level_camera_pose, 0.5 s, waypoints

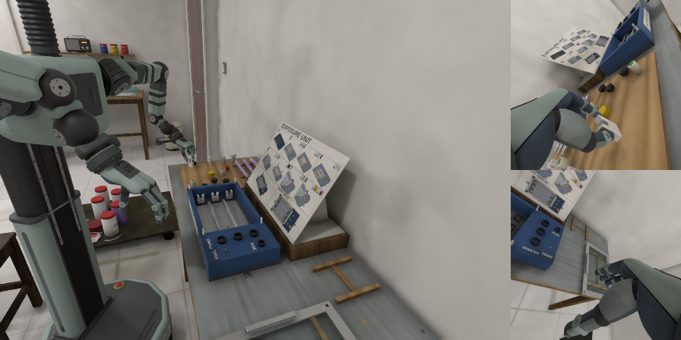R -223 317 465, 0 100 0, 99 0 -16, 81, tips 13 -8 104, 18 87 105, 3 87 105, -11 87 102. L -300 503 1190, 28 95 -15, -83 32 46, 13, tips 13 -21 104, 13 -55 105, 5 -37 53, -8 -36 47. Base. Camera 1376, 2 42 91, 100 -4 0
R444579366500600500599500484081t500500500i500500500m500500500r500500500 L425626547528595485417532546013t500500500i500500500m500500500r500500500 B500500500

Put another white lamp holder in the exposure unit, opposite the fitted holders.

Rm500501500 L425626547528595485417532546000t501486496i501512497
